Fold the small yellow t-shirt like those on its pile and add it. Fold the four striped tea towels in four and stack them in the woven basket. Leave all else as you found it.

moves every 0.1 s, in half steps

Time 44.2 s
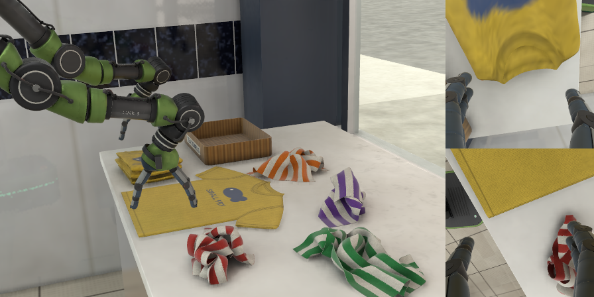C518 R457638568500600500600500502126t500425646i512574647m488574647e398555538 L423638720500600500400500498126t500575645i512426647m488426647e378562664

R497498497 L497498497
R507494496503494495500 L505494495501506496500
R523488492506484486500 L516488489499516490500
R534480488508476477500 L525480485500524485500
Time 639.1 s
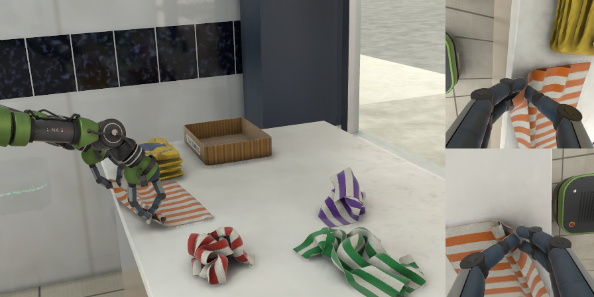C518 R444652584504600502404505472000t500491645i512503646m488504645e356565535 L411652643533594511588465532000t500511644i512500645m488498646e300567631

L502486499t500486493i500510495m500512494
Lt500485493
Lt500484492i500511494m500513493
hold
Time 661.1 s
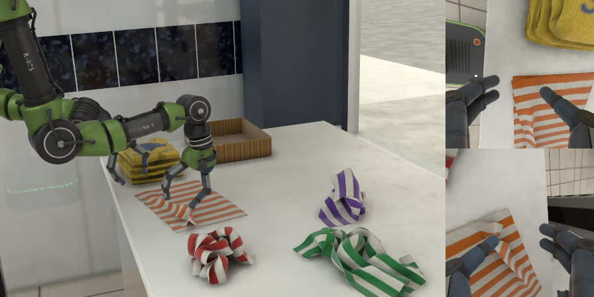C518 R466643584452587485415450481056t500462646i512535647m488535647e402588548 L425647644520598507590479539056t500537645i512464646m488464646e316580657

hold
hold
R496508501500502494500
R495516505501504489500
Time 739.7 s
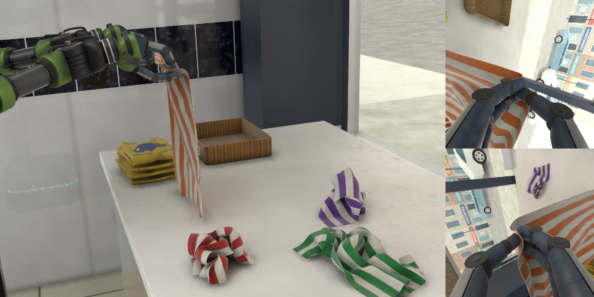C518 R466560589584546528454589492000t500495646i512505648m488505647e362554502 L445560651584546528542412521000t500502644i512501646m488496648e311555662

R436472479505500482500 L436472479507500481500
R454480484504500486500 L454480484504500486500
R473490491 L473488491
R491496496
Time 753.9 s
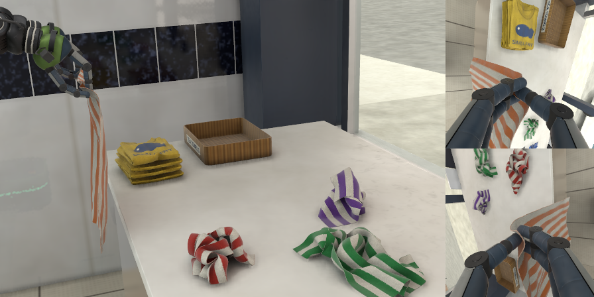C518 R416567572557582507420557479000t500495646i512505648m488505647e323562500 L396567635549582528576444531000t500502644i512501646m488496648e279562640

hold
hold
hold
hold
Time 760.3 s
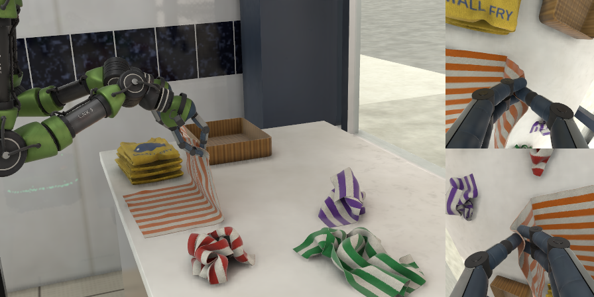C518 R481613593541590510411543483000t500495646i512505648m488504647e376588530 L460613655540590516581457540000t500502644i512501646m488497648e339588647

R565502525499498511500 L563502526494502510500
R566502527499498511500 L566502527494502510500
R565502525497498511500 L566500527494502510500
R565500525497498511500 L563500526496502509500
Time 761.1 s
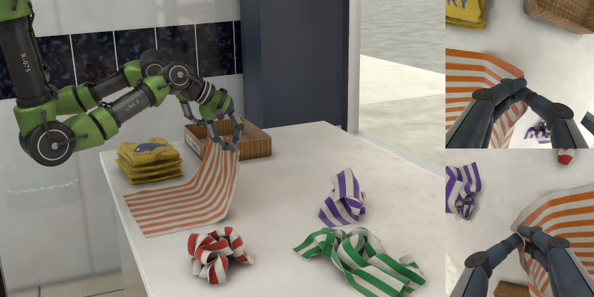C518 R502614601530595509407531480000t500495646i512505648m488504647e397589546 L481614663530595511586469541000t500502644i512501646m488497648e364589646

R563500524498498509500 L561500524494502510500
R544500517 L543500519
L524498510
R507498504
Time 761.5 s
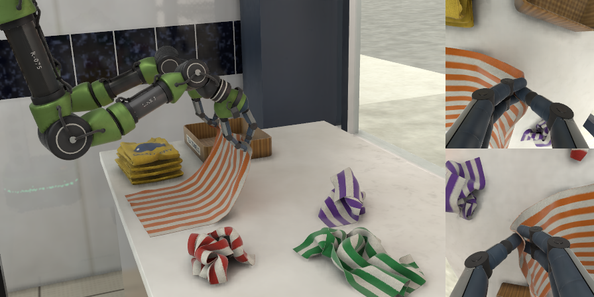C518 R509614604526596509406528479000t500495646i512505648m488504647e406587551 L488614666526596509587473541000t500502644i512501646m488497648e374588647

hold
hold
hold
hold
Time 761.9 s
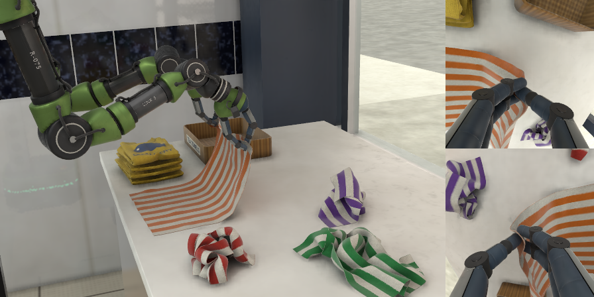C518 R509614604527596509406528479000t500495646i512505648m488504647e406587551 L487614666526596509587472541000t500502644i512501646m488497648e374588647

hold
hold
hold
R481500491499500502500 L478500490501500502500
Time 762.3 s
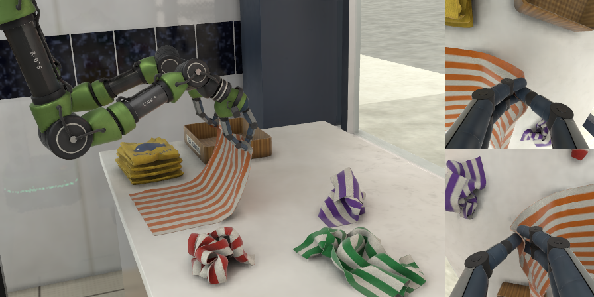C518 R509614604527596509406528479000t500495646i512505648m488504647e406587551 L488614666526596509587472541000t500502644i512501646m488497648e374588647

R464500483 L462502482
R452502476499498504500 L447504474499500504500
R445502474499498504500 L440502471499500504500
R444506472500498506500 L440504471499500504500
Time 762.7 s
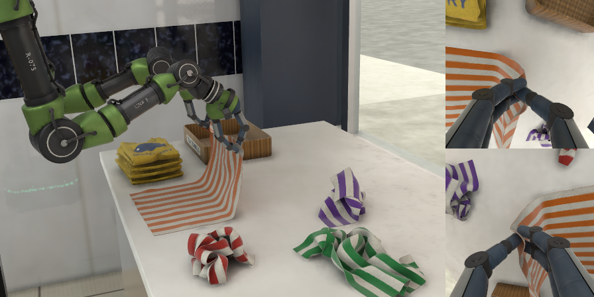C518 R502614601525597508406526479000t500495646i512505648m488504647e402588548 L480615663524597508588474541000t500502644i512501646m488497648e369589646

R445510474 L440510473499500504500
R448520477499500504500 L443520477
R450530479 L448530477499500502500
R453536480499500502500 L450536479499500502500
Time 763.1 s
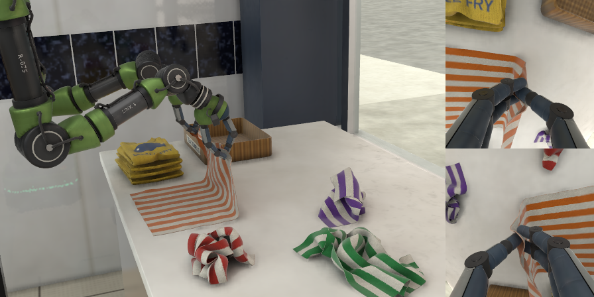C518 R494618597522597508405524478000t500495646i512505648m488504647e395589544 L472618659523597508588476541000t500502644i512501646m488497648e360589646

R453540480499500502500 L451540481499500502500
R450542479499500502500 L449542481
R450542479499500502500 L449542481499500502500
R451542481 L451542481499500502500
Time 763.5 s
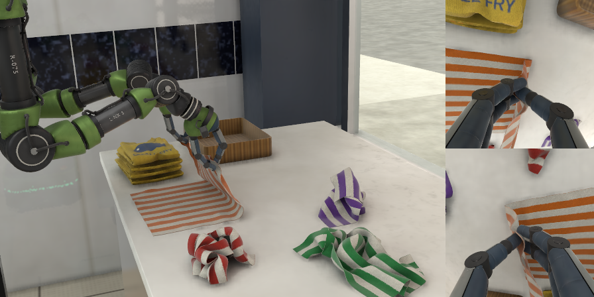C518 R487624594521597507405522478000t500495646i512505648m488504647e388589540 L464624656522597508588477541000t500502644i512501646m488497648e352589646

R453542480499500502500 L449544481
R453542480 L451544481499500502500
R453542480 L451542483
R451542481501500502500 L451542483499500502500
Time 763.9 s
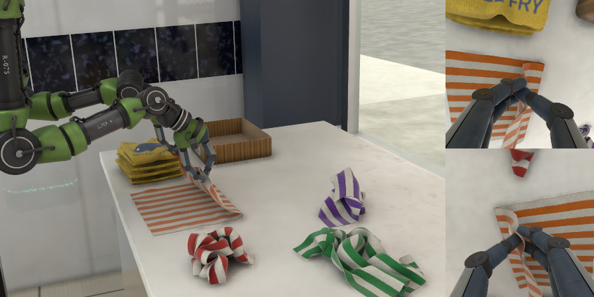C518 R480631591520598507405521478000t500495646i512505648m488504647e382589535 L457631653521598507589478541000t500502644i512501646m488497648e345589646

R451542481501500502500 L449542483
R453542480 L449542481
R453542480 L449542481
R453542480 L449542481
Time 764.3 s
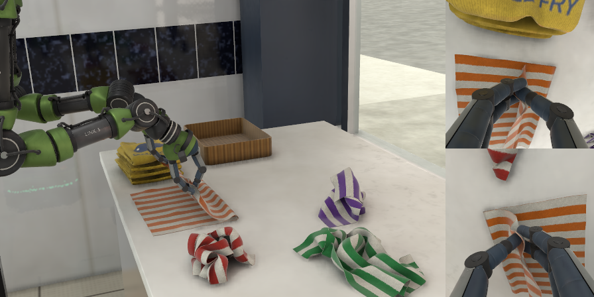C518 R473638588520598507405521478000t500495646i512505648m488504647e375588531 L449638651520598507589479541000t500502644i512501646m488497648e337588647

R453542482 L449542483
R453542482 L449542481
R451542483 L451542483
R453542480 L451542481
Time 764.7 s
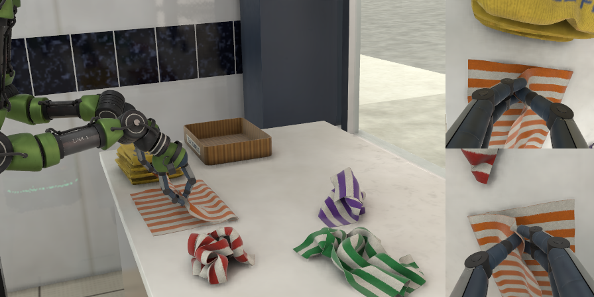C518 R465644585520598507405521478000t500495646i512505648m488504647e370586526 L442645648520598507589479541000t500502644i512501646m488497648e331586649

R451544481 L449544483
R453542480 L449544481
R455540481 L451540483
R467530486 L465530487
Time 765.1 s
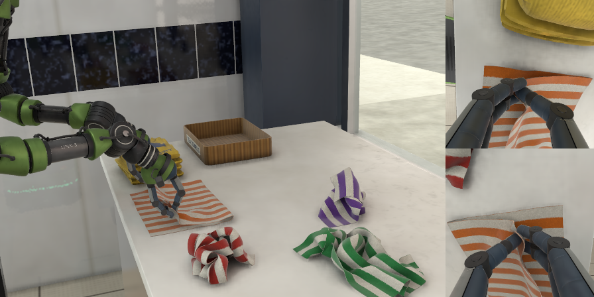C518 R458651582520598507405521478000t500495646i512505648m488504647e366585521 L434651645520598507589479541000t500502644i512501646m488497648e325584652

L479516493
hold
hold
hold
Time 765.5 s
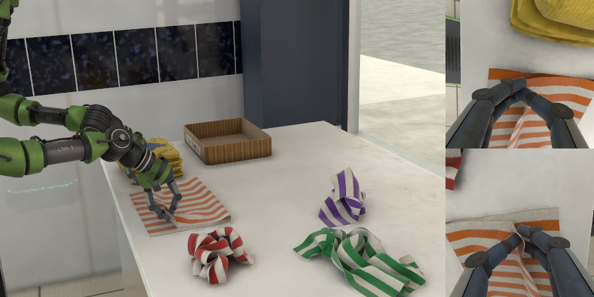C518 R457653582520598507405521478000t500495646i512505648m488504647e365584520 L432653645520598507589479541000t500502644i512501646m488497648e324584653

hold
R491504496 L493504498
R484510494 L488510495
R477516492 L484516494
R477516492 L482516495
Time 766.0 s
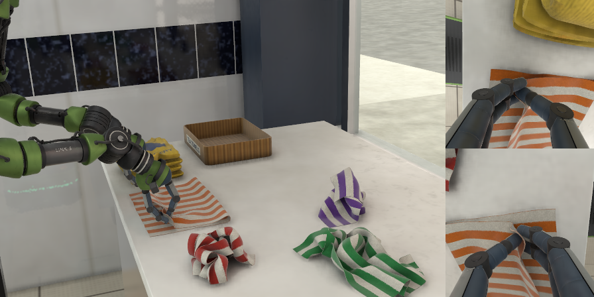C518 R455654581519598507405521478000t500495646i512505648m488504647e364583519 L431654644520598507589479541000t500502644i512501646m488497648e323583654

R477518492 L480518495
R475518493 L480518495
R474518491 L479518493
R477518492 L482516495
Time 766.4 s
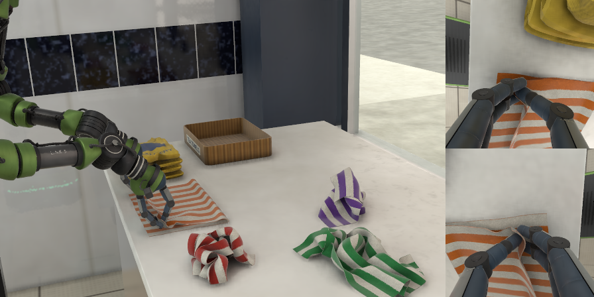C518 R452657580520598507405521478000t500495646i512505648m488504647e363582516 L428657643520598507589479541000t500502644i512501646m488497648e322583655

R484512494 L486510496
hold
R495502497 L496502499501500502500
hold
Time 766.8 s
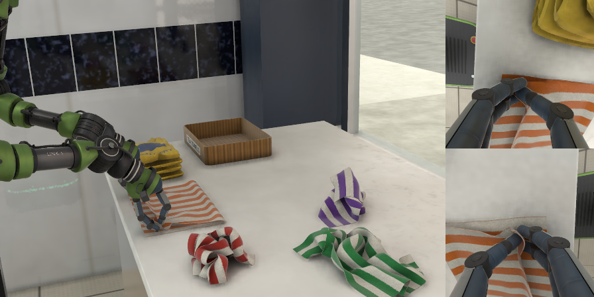C518 R450658579520598507405521478000t500495646i512505648m488504647e362582515 L427658643520598507589479541000t500502644i512501646m488497648e321582656

hold
hold
R498500501499502502500t500524485i500477487m500482490 Li500516491m500521488
R498500501497502505500t500511492i500490493m500493495 L499498498499500502500t500492494i500504496m500509494
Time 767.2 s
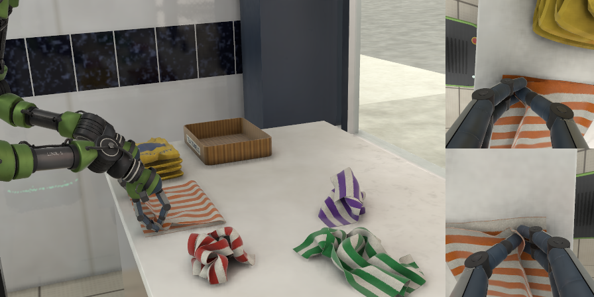C518 R449658579519598507404520478000t500495645i512505648m488504647e362582515 L427658643519598507589480541000t500502644i512501646m488497648e321582656

R496500501497502505500t500486500i500516500m500516500 L497498497499500504500t500515501i500484501m500484500
R494498500498500507500t500469500i500529499m500532500 L495498497497500505500t500529502i500463502m500470500
R493496498498500507500t500468502i500528500m500532501 L495496495498500507500t500536502i500466502m500471500
R491496498498500507500t500475500i500522499m500524500 L493496496498500507500t500528501m500477499
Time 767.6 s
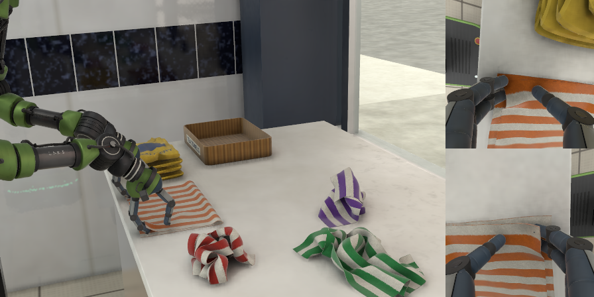C518 R449658579516599505404517479046t500467646i512529647m488532647e363582515 L426658642516599506589483541042t500531646i512472647m488472647e322583656

R491498498498500507500t500489500i500516499m500510500 L493498496498500507500t500514500i500485499m500483499
R491498498498500507500i500508500 L491498496498500507500i500489499m500490499
R491496498498500507500i500503500m500501500 L493496496498500507500i500491499m500496500
R491494498498500507500 L493494496498500507500i500496500m500501500
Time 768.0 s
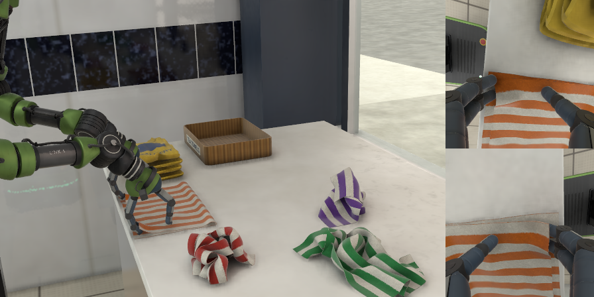C518 R447657579512599504403513478061t500460646i512539647m488538647e363582516 L425657642512599505590487542063t500539646i512459646m488460647e322583656

R491490498498500507500t500501500 L493492496498500507500i500501500m500502500
R493488498498500507500 L493490496498500507500i500503500
R493488498498500507500 L493488496498500507500i500503500
R491488498498500507500 L493488496497500505500
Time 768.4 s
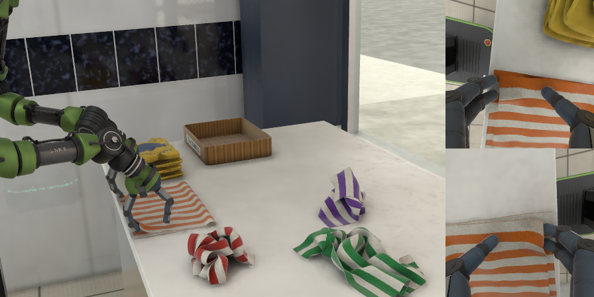C518 R446656579509600503403509478060t500461646i512538647m488538647e363582516 L424656641509600503590491542061t500539646i512461646m488462647e322583655

R491488498498500507500 L491488498498500507500
R491488498498500507500 L491488496498500507500
R491488498498500507500 L491488496498500507500
R491488498498500507500 L493488496498500507500
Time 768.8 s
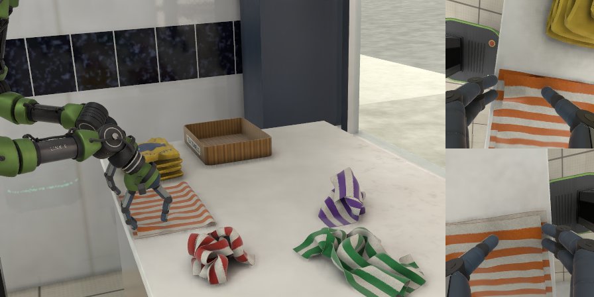C518 R445654578505600502403505478060t500461646i512538647m488538647e363582516 L422654641505600502591494542061t500539646i512461646m488462647e322583655

R491488498498500507500 L493488496498500507500
R493488498498500507500 L493488498498500507500
R493488498498500507500 L493488496498500507500
R494488500 L493488498497500505500
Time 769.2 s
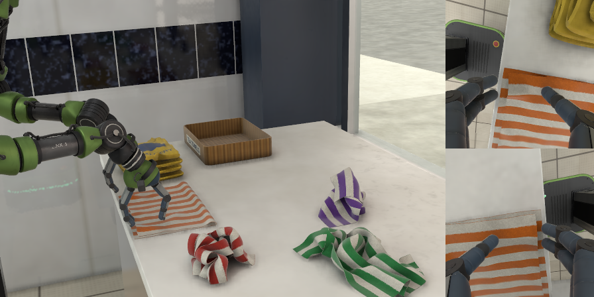C518 R443652578501600501402501478060t500461646i512538647m488538647e363583516 L421652640502600501591498542061t500539646i512461646m488462647e322583655

R496492499497500505500 L495490497497500505500
R496494501499500502500
hold
hold
hold
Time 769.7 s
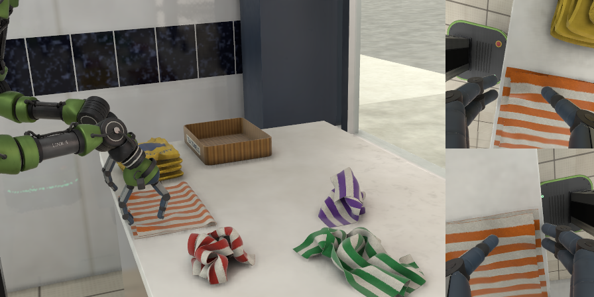C518 R443651578500600500402500478060t500461646i512538647m488538647e363583517 L421651640500600500591500542061t500539646i512461646m488462647e322583654

R514502504498502507500 L519502503498496507500
R526504511494502514500 L540504508496494516500
R538504516491502521500 L557506511494492523500
R543506519491502526500 L563504511493492525500
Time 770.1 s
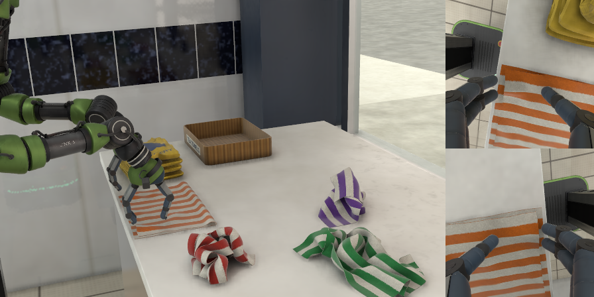C518 R445652579494600498402494479060t500461646i512538647m488538647e367585521 L425652641494600498590506544061t500539646i512461646m488462647e329585651

R545506520491504526500 L565504511493492525500
R543508519493504525500 L561506510493492525500
R531520514493504519500 L546518508495494518500
R519532507 L528532504497496511500
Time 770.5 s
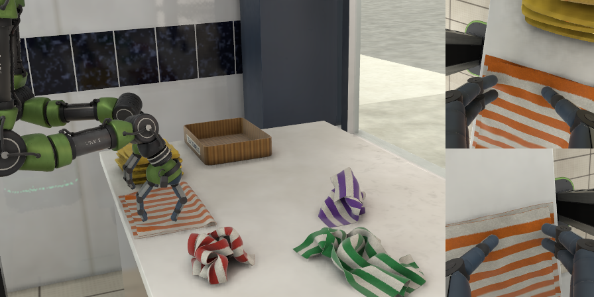C518 R452654582481598494404480482060t500461646i512538647m488538647e377588531 L434653642481598494586519547061t500539646i512461646m488462647e344589647

R507530502 L511530503
R500520500
L498506501500500500500
Rt500499500
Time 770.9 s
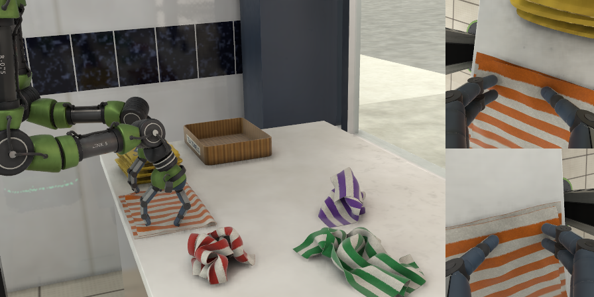C518 R453657582479598493404478482059t500462646i512538647m488538647e379589533 L436657642479598493585521548060t500539646i512461646m488462647e347589646

hold
hold
R499502502503500503500 L516504506498500501500t500501500
R497502505 L532504512496500501500
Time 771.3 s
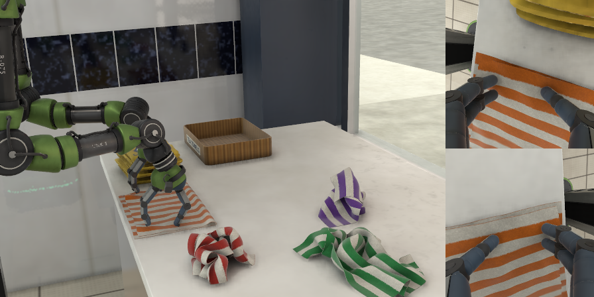C518 R453657583479598493404478482059t500462645i512538647m488538647e379589533 L436657643479598493585521548059t500538645i512461646m488462647e347589646

R498502507505502505500t500498500 L548506515
R498504509505502505500 L555506518496500501500
R500504508507502504500 L557506519496500501500t500504500
R499504511507502504500 L559506519496502501500
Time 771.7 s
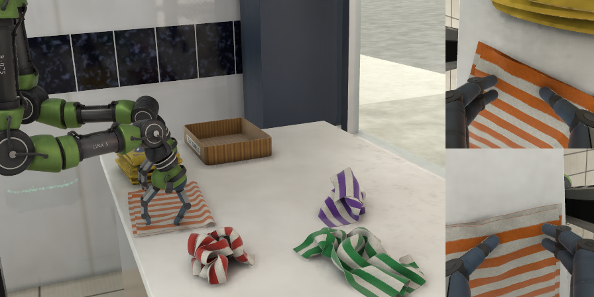C518 R453657584478597496404477482059t500462645i512538647m488538647e379589533 L444657645479597491585522548057t500536645i512461646m488462647e355589646

R499504511507502504500t500497500 L559506519496502501500t500506500
R497504513505504505500 L559506517496500501500t500506501
R497504513505504505500 L558506515496500499500t500507501
R498502515505504505500t500496501 L558506515496500499500t500508501
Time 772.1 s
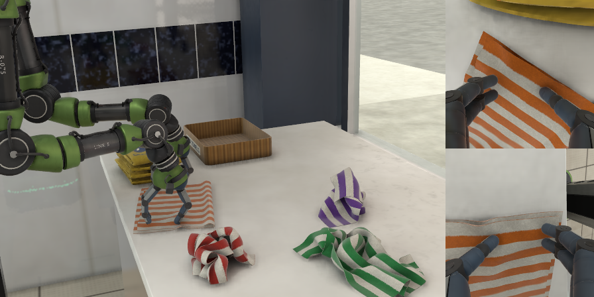C518 R453657586476597500404477483059t500462645i512538647m488538647e380589534 L454657648480597490585523547057t500536645i512461646m488462647e364589645

R498504515505502505500 L558506515496500499500
R499504517505502503500 L558506513496500501500t500508501
R499504517505502503500 L558506513496500501500t500508501
R499504519507502504500 L559506510496500501500t500508502
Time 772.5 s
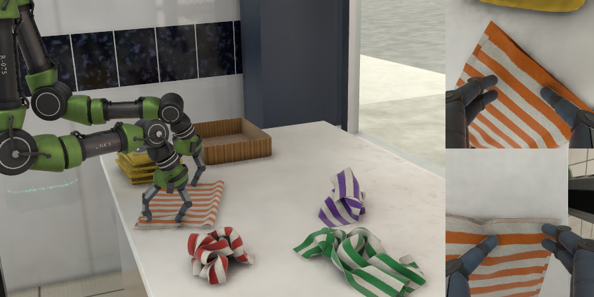C518 R453657588476597503404476484060t500461645i512538647m488538647e380589534 L463657650480597488586523546059t500538645i512461646m488462647e373588646

R500504521507502504500 L559508510494500500500t500508502
R498504521507502504500 L560508508
R488504522508504506500 L559508502494500500500t500508501
R477504523508504506500 L557510494494500502500
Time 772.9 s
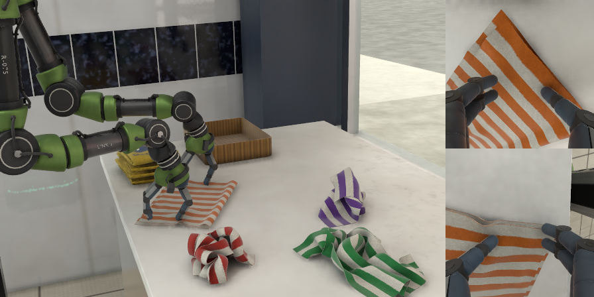C518 R453657591474596507404476485061t500461645i512538647m488538647e381589535 L473657651482597486586523546060t500539646i512461646m488462647e383585647

R467504524508504508500 L554510487494500500500
R459504524510504507500 L553510481492500500500
R453504526510506507500 L551510473
R448504529512506507500 L549510467492500500500
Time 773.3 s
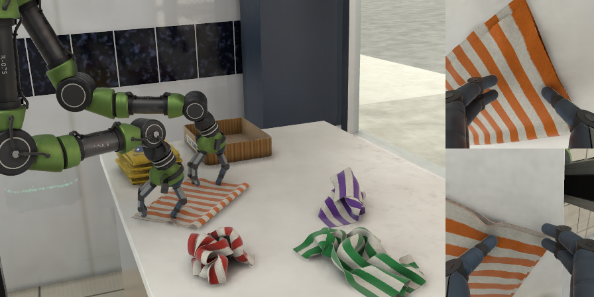C518 R448657595472595513404474486062t500459645i512538647m488538647e380589533 L482657649483597483586523545061t500540646i512461646m488462647e392582647

R447504534511506509500t500499501 L545510460492500500500
R448504538513506509500 L540510458492502500500t500506500
R451504541513506509500t500500501 L536510452490502501500
R454504542513506509500 L531510450
